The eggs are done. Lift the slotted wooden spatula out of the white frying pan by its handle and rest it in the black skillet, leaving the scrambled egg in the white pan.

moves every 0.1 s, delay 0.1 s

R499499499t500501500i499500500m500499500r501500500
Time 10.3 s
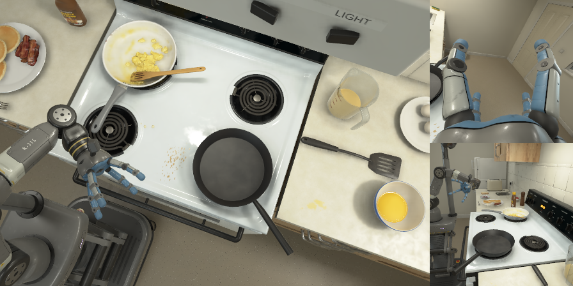C576 R449701267564507423427536442126t500427623i572500623m500572623r428500623e379677254

R501502504502498500500t500512500i488500500m500488500r512500500
R505507511506495499500
R508511518510492499500t500510499i490500499m500490499r510500499
R510515523512490499500t500507499i490500499m500490499r510500499
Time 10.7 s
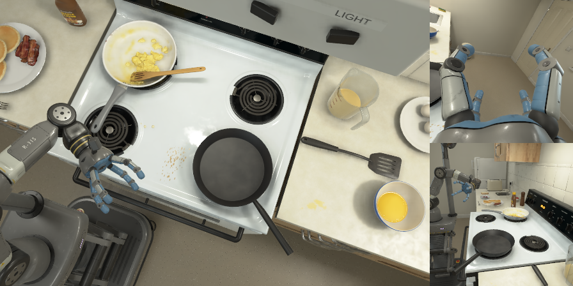C576 R450704271568511427430540441109t500439623i561500624m500561624r439500624e379678255

R510517525513489499500t500506500i489500500m500489500r511500500
R510517526514488499500t500505500i488500500m500488500r512500500
R509517527515487499500t500505500i488500500m500488500r512500500
R509517527515487499500t500507500i488500500m500488500r512500500
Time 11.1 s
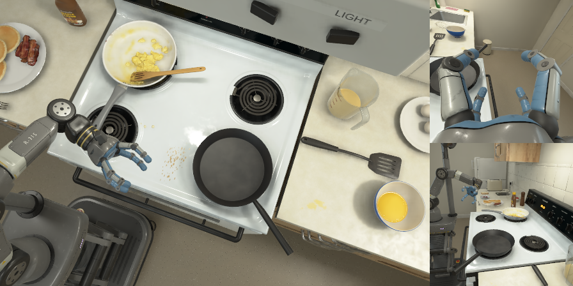C576 R455712283579523443441554440089t500446623i549500623m500549623r451500623e379679257

R508517527514488499500t500508500i488500500m500488500r512500500
R508517527514488499500t500509500i495500500m500495500r505500500
R508518528514487499500t500509500i495500500m500495500r505500500
R508518528514487498500t500512500i496500500m500496500r504500500
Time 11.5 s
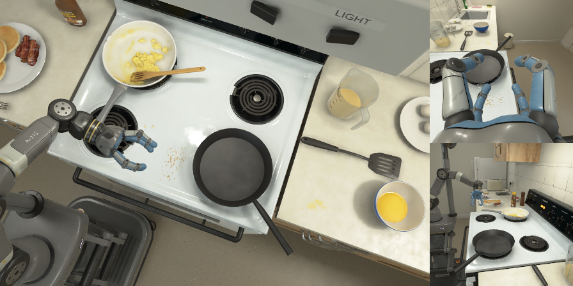C576 R460720296588532464452567443068t500456623i538500623m500538623r462500623e379680258

R508518529515488498500t500504500i492500499m500492499r508500499
R507518529515487498500t500513497i477500493m500477493r523500493
R506518530514487499500t500506499i493500498m500493498r507500498
R506517530514487499500t500501500i506500501m500506501r494500501
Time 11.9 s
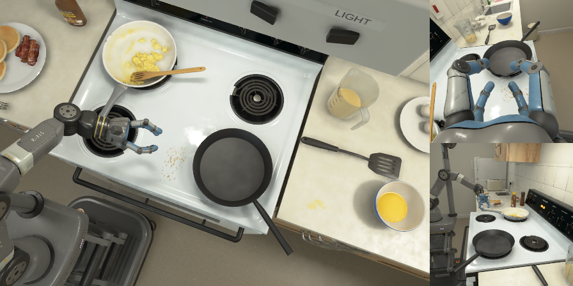C576 R463729310593534488464580452041t500468622i523500620m500523620r477500620e381681260

R506517530514487499500
R505517529514487500500t500497501i508500502m500508502r492500502
R504514530514487501500
R503512531514487501500
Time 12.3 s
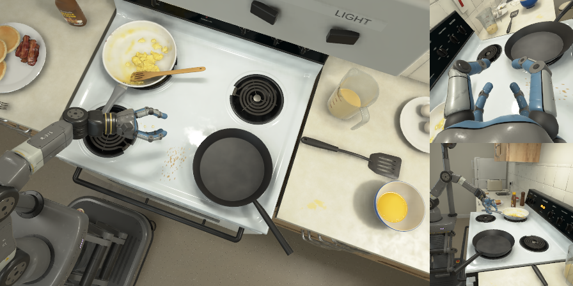C576 R466737324593534513472589464053t500466623i533500623m500533623r467500623e383684263

R503509532514488502500
R504506532514488502500
R505505533515487501500
R505504534515487501500
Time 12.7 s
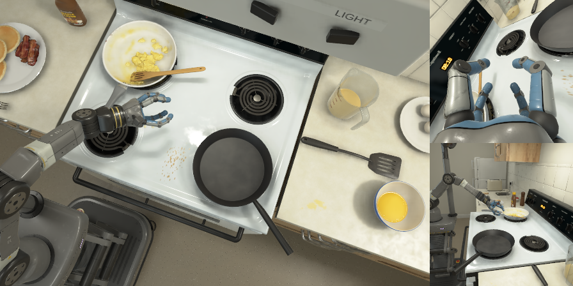C576 R468742339588531537475594479054t500466623i533500623m500533623r467500623e387688267

R504505535514488502500
R504508536514488503500
R503512534513488504500
R502515530511489505500
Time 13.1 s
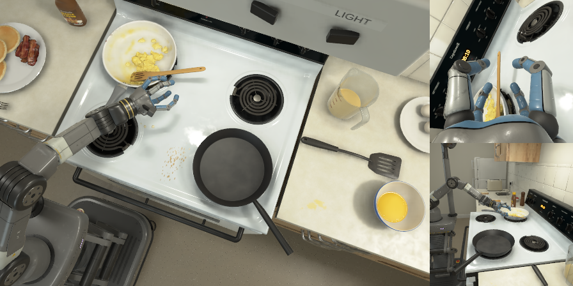C576 R470746355578525557473596494054t500466623i533500623m500533623r467500623e392695272

R500516525509491504500
R499515518507493503500
R499510510504495502500
R499503504
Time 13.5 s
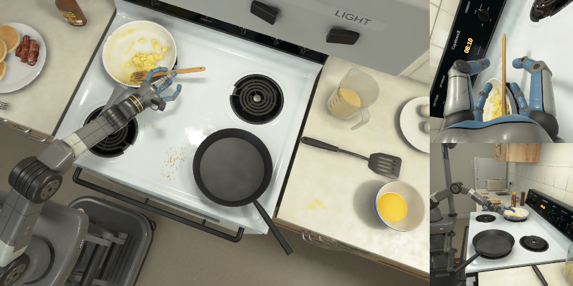C576 R470753366569523569467594502054t500466623i533500623m500533623r467500623e397705277

R499499500
hold
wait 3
R499497499
R499496499
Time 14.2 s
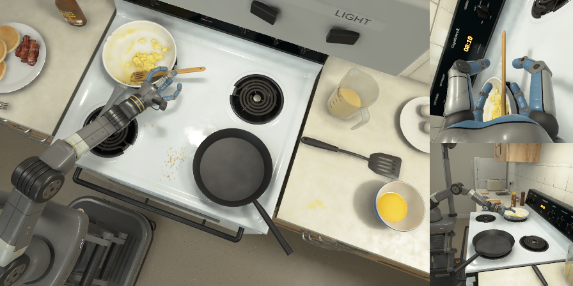C576 R470754366568523570467594502054t500466623i533500623m500533623r467500623e397706277

hold
hold
hold
R504502503t500505500i496500500m500496500r504500500
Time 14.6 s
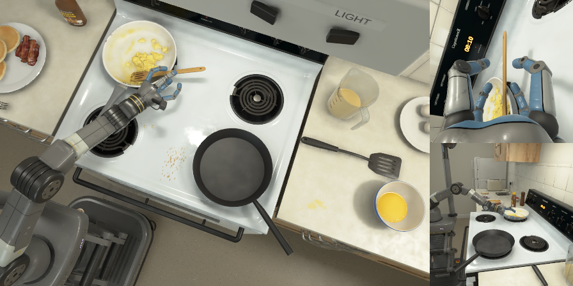C576 R470753366568523570467594502054t500466623i533500623m500533623r467500623e397706277

R509505507
R511506509t500505500i495500500m500495500r505500500
R510504509t500505500i496500500m500496500r504500500
R508502508t500505500i496500500m500496500r504500500
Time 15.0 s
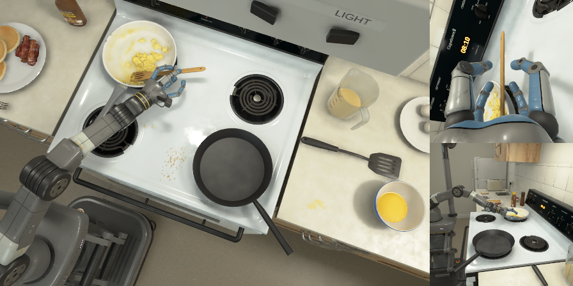C576 R474756370568523570467594502044t500471623i529500623m500529623r471500623e399711279

R507501507t500505500i496500500m500496500r504500500
R505501505t500505500i496500500m500496500r504500500
R503500503t500505500i496500500m500496500r504500500
R502499502t500505500i496500500m500496500r504500500
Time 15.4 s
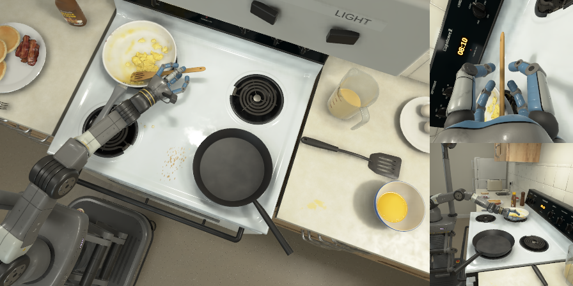C576 R477757373568523570467594502033t500478623i524500623m500524623r476500623e401718281

R501499501t500505500i496500500m500496500r504500500
Rt500505500i496500500m500496500r505500500
Rt500505500i495500500m500495500r505500500
Rt500505500i495500500m500495500r505500500
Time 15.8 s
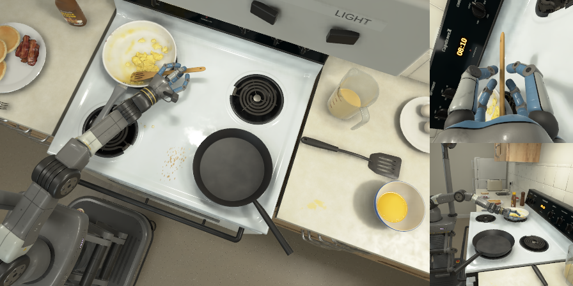C576 R478757374568523570467594502022t500484623i520500623m500520623r480500623e401720281

Rt500505500i495500500m500495500r505500500
Rt500505500i495500500m500495500r505500500
R499498499t500505500i495500500m500495500r505500500
R499493498t500505500i495500500m500495500r505500500
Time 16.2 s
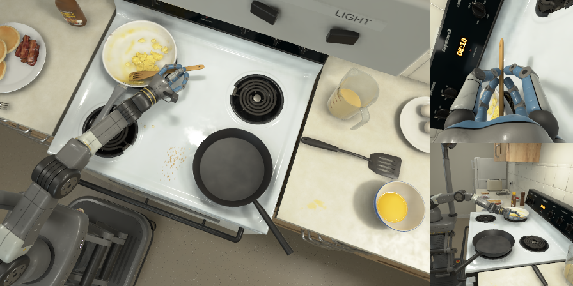C576 R478757374568523570467594502010t500490623i514500623m500514623r486500623e401720281

R498487497t500505500i495500500m500495500r505500500
R497481496t500505500i495500500m500495500r505500500
R496476495500500501500t500503500i494500500m500494500r506500500
R495473493498500502500i494500499m500494499r507500499
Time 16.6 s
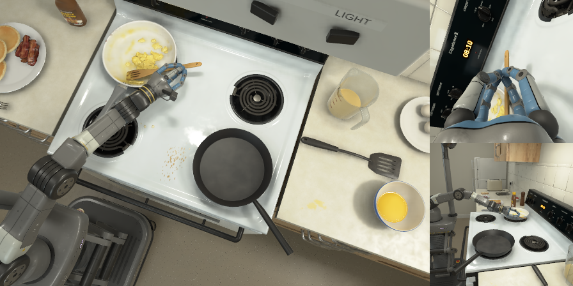C576 R477751373568523570467594502000t500495624i510500624m500509624r490500624e401717280

R494472492498500502500t500503499i496500498m500497499r504500498
R495477492498500501500t500506496i492500495m500493496r508500495
R496484494498501501500r508500495
R497492496t500506497i492500496
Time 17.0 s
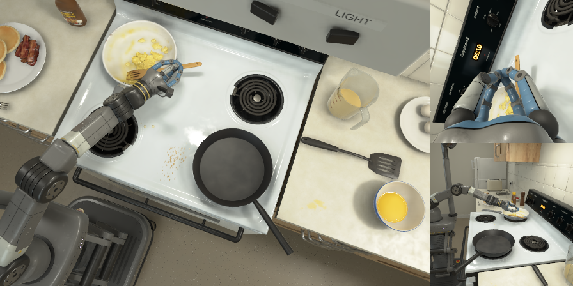C576 R475741370568526569464593499000t500495624i509500624m500507623r491500624e399708277

R498497498
hold
Rt500505497
hold
Ri493500496
R498499498r507500496
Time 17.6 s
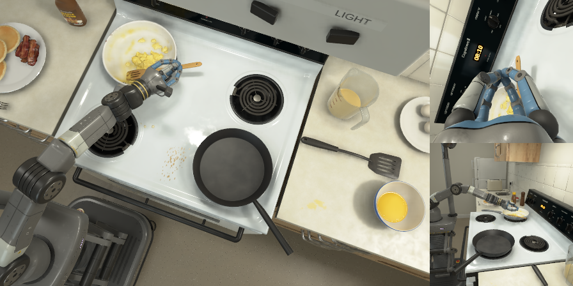C576 R475740370568527568464593499000t500495624i509500624m500507623r492500624e398706277

hold
Ri493500497
Rr507500497
hold
Ri494500497
R499500498500499501500t500504497
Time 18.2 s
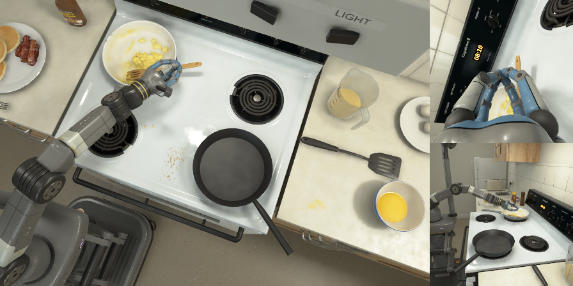C576 R475740370568527568464593499000t500495624i509500624m500506623r491500624e398706277

R499505497498499502500r506500496
R500512494496498504500
R499519491495496507500
R497522490495493510500r506500497
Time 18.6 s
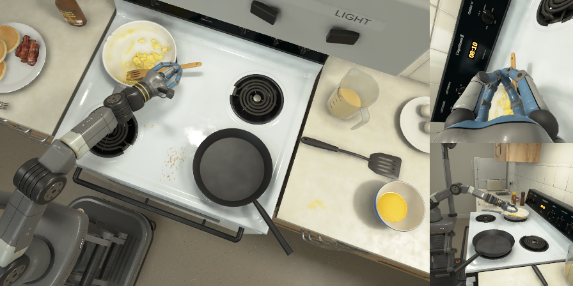C576 R475744369565533569460591494000t500495623i509500624m500506623r491500623e399706276

R495521491497491511500
R494516493500490510500
R493508495503489507500
R495500496507490504500
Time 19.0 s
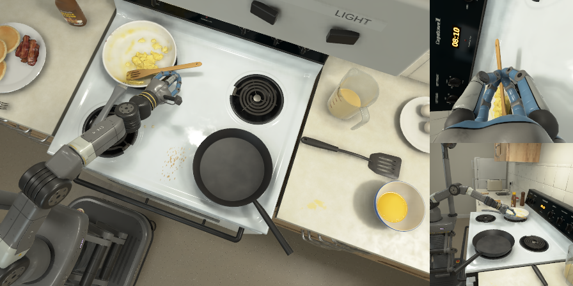C576 R473753366549544576447584485000t500495623i509500624m500506623r491500623e402706274

R498493496509492501500
R500491497508494500500r506500497
R500492497506496499500i495500497
R500494498
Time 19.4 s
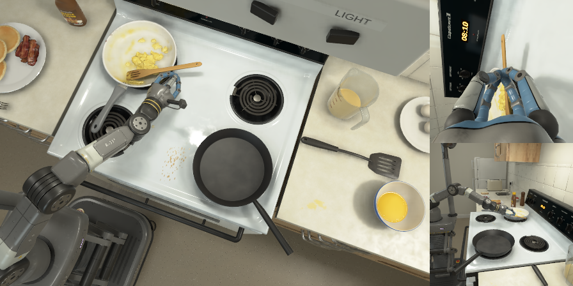C576 R472750366539535585447584490000t500495623i509500624m500506623r491500623e405706271

hold
hold
hold
R498500499501500500500t500502498i497500498m500497498r503500498
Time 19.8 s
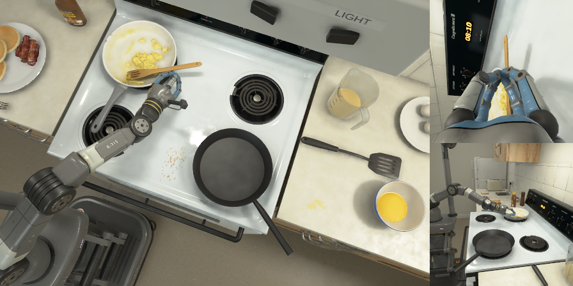C576 R472750365539534586448585490000t500495623i509500624m500506623r491500623e405706270

R498501499502500499500t500491500i507500500m500507500r493500500
R498501499502500499500t500483500i519500501m500519501r481500501
R498502499503500499500t500475500i523500500m500523500r477500500
R498503500504500499500t500481500
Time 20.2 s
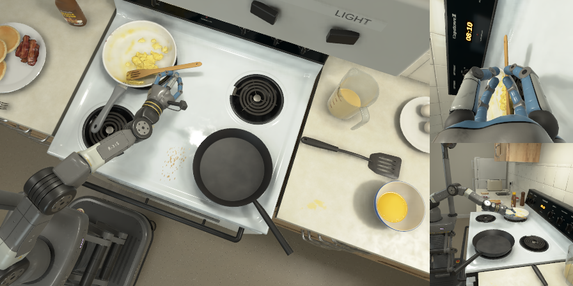C576 R472750365539531587449585493020t500483623i519500624m500516623r481500624e405706270

R498504500504500498500i509500500r491500500
R497506500505499498500i503500500m500505500r497500500
R498507499506500497500
R498507500506500497500
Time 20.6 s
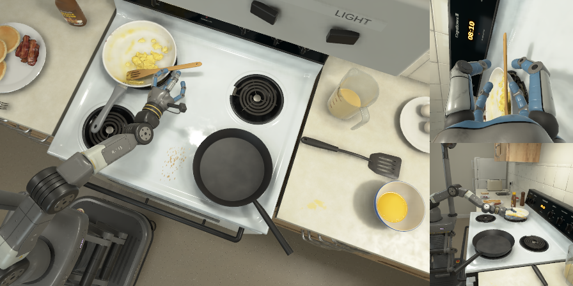C576 R472753366539524589451587498048t500468623i532500624m500530623r468500624e406708271

R497508501505500498500t500501500
R497508502505500498500
R497508503504500498500i499500499r501500499
R498506504
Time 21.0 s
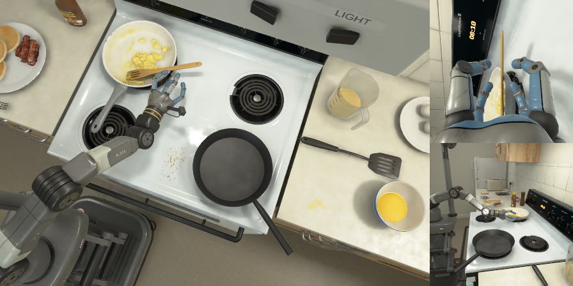C576 R471757367540516590454589505048t500469623i532500624m500530623r468500624e407711272

R498504504r501500500
R498501502
hold
hold
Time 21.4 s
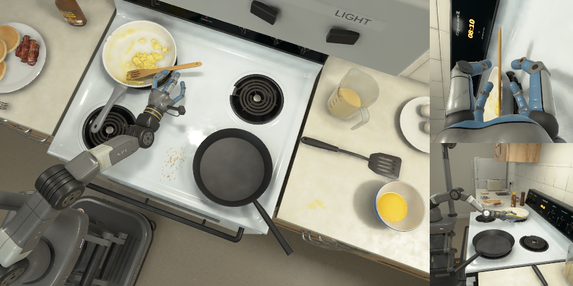C576 R471759368540515590455589506048t500469623i531500623m500530623r469500623e407714274

R501498506501500500500t500506500i495500500m500495500r505500500
R503499513t500510500i490500500m500490500
R504500516t500505500m500495500r505500500
R504499514t500505500i496500500m500495500r505500500
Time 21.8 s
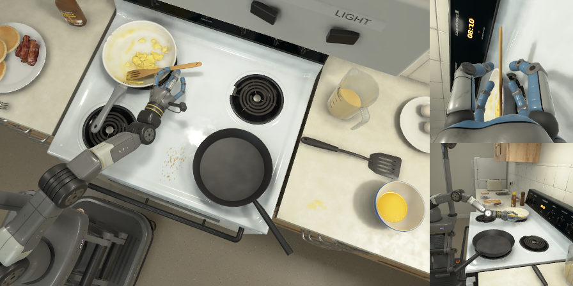C576 R472759372540514590454589507035t500476623i525500623m500525623r473500623e408718275

R503499512i497500500m500497500r505500500
R503499509t500504499i495500498m500494498r506500498
R502499506t500501500i499500500m500498500r503500500
R501499504t500505498i493500497m500493497r508500497
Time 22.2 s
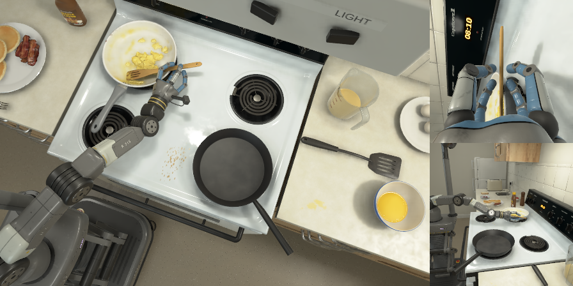C576 R474759377540514590454589507027t500480623i520500622m500520622r479500623e408726277

R500499503t500499501i502500501m500502501r499500501
R499499502i502500501m500502501r498500501
R499499500r497500501
Rt500499500
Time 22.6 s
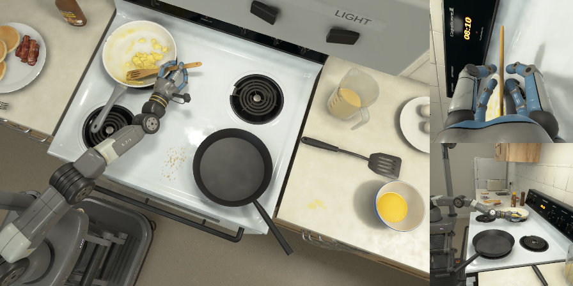C576 R475760379540514590454589507027t500480623i520500622m500520623r480500623e408730278

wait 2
Rt500505500i496500500m500496500r504500500
R498498498
Rt500505500i496500500m500495500r504500500
Rt500505500i496500500m500495500r505500500
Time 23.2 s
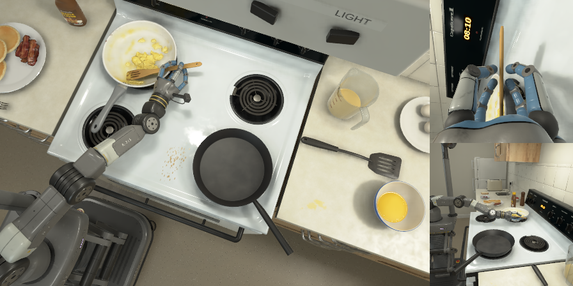C576 R475760379540514590454589507022t500483623i518500623m500518623r482500623e408730278

Rt500505500i496500500m500495500
Rt500505500i496500500m500495500r505500500
Rt500505500i495500500m500495500r505500500
Rt500501500i495500500m500495500r505500500
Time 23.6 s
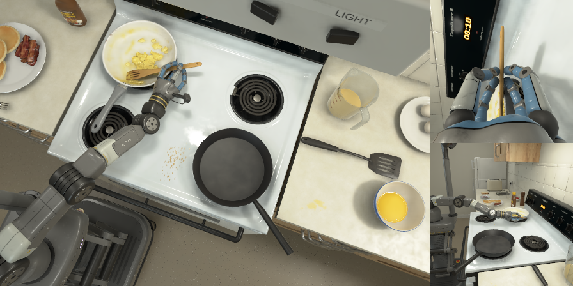C576 R475760379540514590454589507011t500488623i514500623m500513623r486500623e408730278

Ri501500500m500499500r505500500
Rt500508496i491500495m500491495r509500495
R498494498t500515492i482500489m500482489r517500489
R498488497t500518488i476500484m500476483r523500483
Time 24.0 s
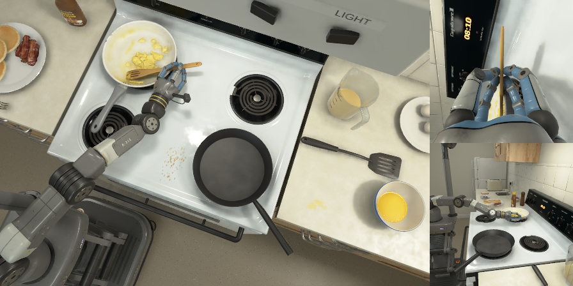C576 R475760379540514590454589507008t500490624i512500623m500511624r490500624e408730278

R497481496t500517489r521500485
R496476495499500501500t500516490i478500486
R495474494498500502500m500478485r520500486
R494473493498500502500
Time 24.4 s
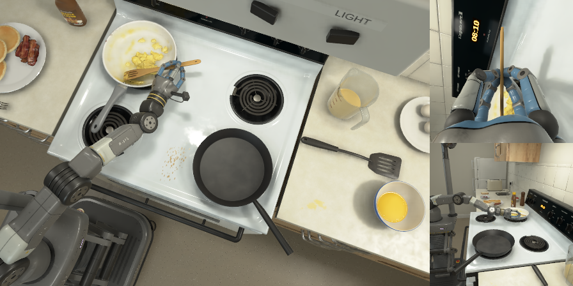C576 R474753378540515590454588506004t500492623i510500622m500509622r492500622e407723277

R494476493498500501500
R495482494498500501500
R496490496
hold
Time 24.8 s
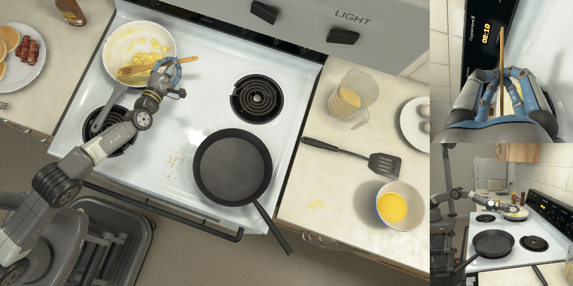C576 R472743375540518590452588504004t500492623i510500622m500509622r492500622e405713275

hold
hold
R505498490499502500500
R511498481498504501500
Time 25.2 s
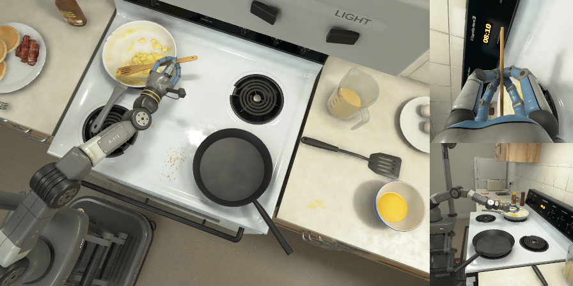C576 R472743375540519590452587503004t500492623i510500622m500509622r492500622e405712274

R515497475497505501500
R518497471496506501500
R521496466496507501500
R525497461496508501500
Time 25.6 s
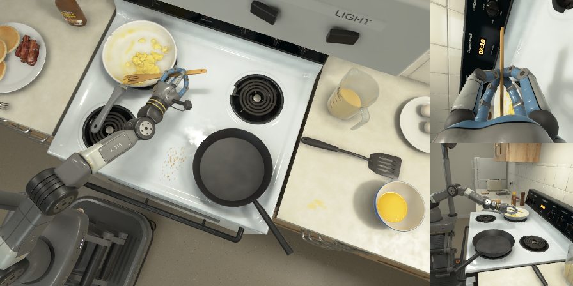C576 R480742363547524585451587503004t500492623i510500622m500509622r492500622e406707270

R527497458495509501500
R528497456495509501500
R528497455495509501500
R528497455495509501500
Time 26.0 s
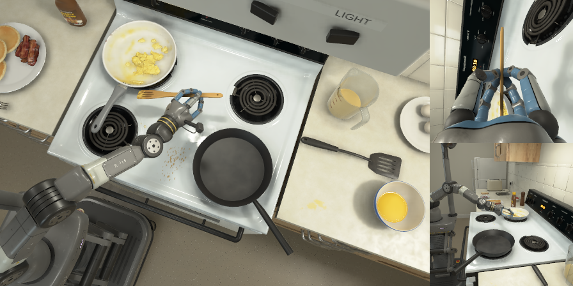C576 R493741345557530576450586504004t500492623i510500622m500509622r492500622e408701263

R528498455495508501500
R528499455495508501500
R528500455495509501500
R529500456495509501500i479500486m501478485
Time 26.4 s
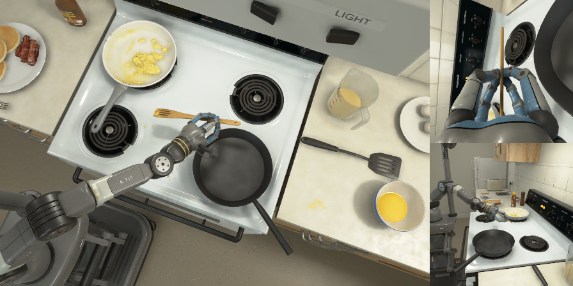C576 R506742325565537566449586503004t500492623i510500622m500509622r492500622e411698255

R529501456496508501500m501478485
R529503456496508501500m501478485
R530505458495508501500m501478485
R530508460495508500500m501478485
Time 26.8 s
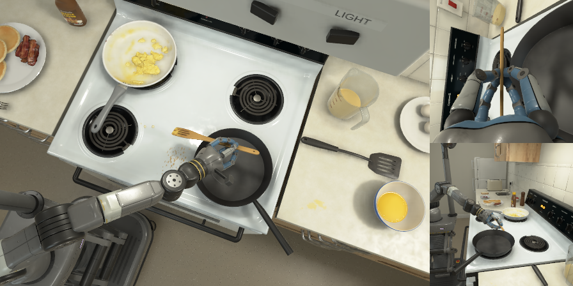C576 R519743305572542555447585504004t500492623i510500622m500509622r492500622e416700249

R529512465496508500500m501478485
R527515471497507501500m501478485
R523519479498505500500m501478485
R517521486498504500500m502477485r519500487
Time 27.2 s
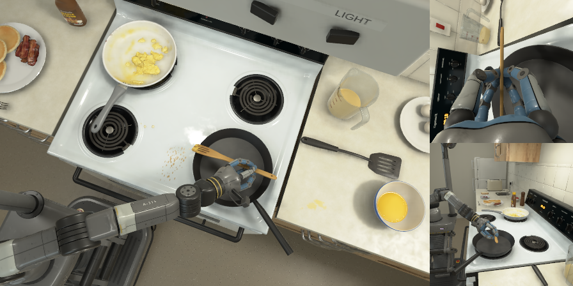C576 R533750291577546545447585505004t500492623i510500622m500509622r492500622e423710246

R512520492m502477485
R508518496m502478485
R504514498m502478485
R501509500m502478485
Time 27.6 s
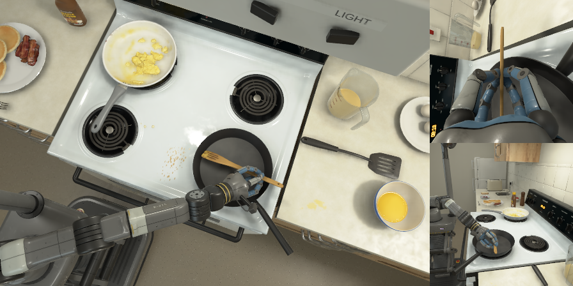C576 R538759288578547542447584505004t500492623i510500622m500509622r492500622e428723245

Rm502477485
R498500500m502477485
Rm502478485
Rt501516490m502478485
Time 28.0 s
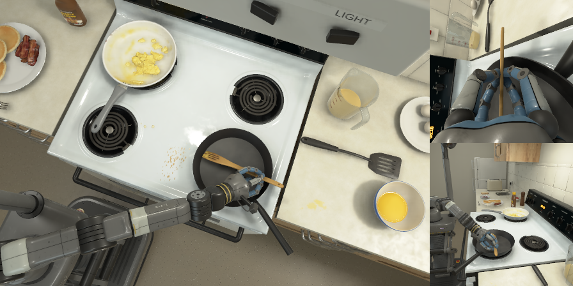C576 R539761288578547542447585505004t500492623i510500622m500509622r492500622e428726245

R498498499t501516490m502478485
Rt501516490m502478485
Rt500508495i489500494m501488493r510500494
Rt500499500i499500500m500499500r501500500
Rt500498500i502500500m500502500r498500500
Rt500497500i504500500m500504500r496500500
Rt500490500i510500500m500510500r490500500
Rt500480499i520500499m500520499r480500499
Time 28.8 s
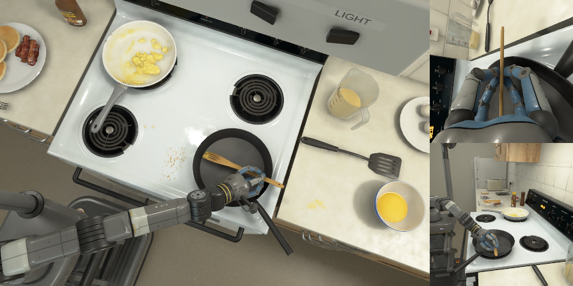C576 R538761288578547542447585505011t500488623i514500623m500513623r488500623e428726245

Rt500484500i517500500m500516500r484500500
Rt500492500i510500500m500509500r490500500
Ri503500501r497500501
hold
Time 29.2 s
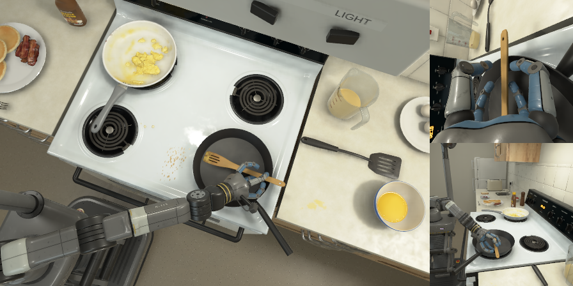C576 R538761288578547542447585505044t500471623i528500622m500529623r471500623e428726245

hold
Ri502500501
R496497498
R492494496i503500501
R487489493
R483484491i500500501
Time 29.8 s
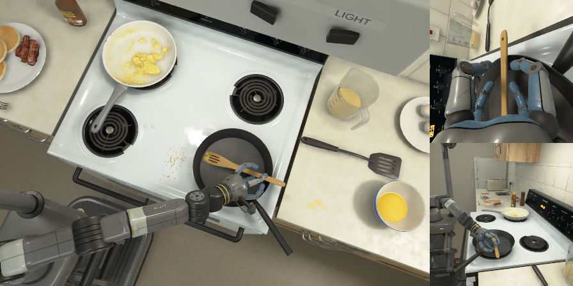C576 R537760287578547542447585505044t500471623i530500623m500529623r471500623e427722245

R480479489i499500500
R477474488
R476469487
R476465487
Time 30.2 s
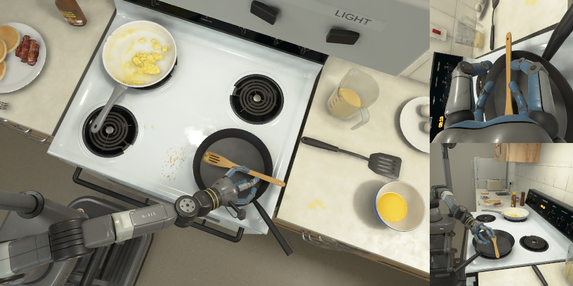C576 R528750283578546542447585505044t500471623i529500624m500529623r471500623e421705242

R478466488
R481469490
R485474492
R488479494
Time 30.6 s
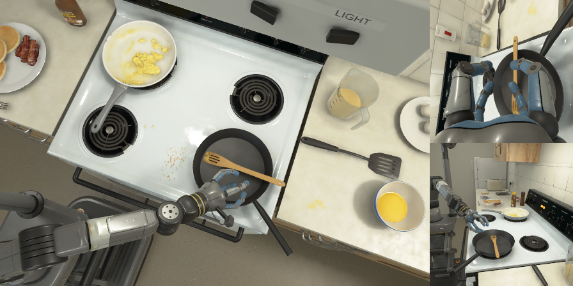C576 R520736278578546542447585505044t500471623i529500624m500529623r471500623e412692239

R492485496
hold
hold
hold
